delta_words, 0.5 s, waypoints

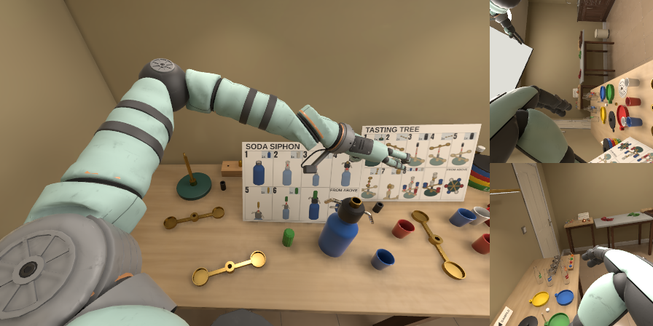R 744 27 -21, 26 56 79, 95 -1 -30, 81, tips 13 -31 89, 18 110 89, 3 110 91. L 296 303 332, 62 69 37, -73 33 60, 81, tips 12 10 103, 17 -88 105, 3 -89 106. Base. Head 34 38. Camera 644, -3 66 75, 100 4 0

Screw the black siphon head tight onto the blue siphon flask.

R right 0 tipaway 0t499500500i500500500m500500500 L left 5 down 48 away 6 tipnear 31 ccw 41 tipleft 19t500500500i500499499m500500500 B500500500
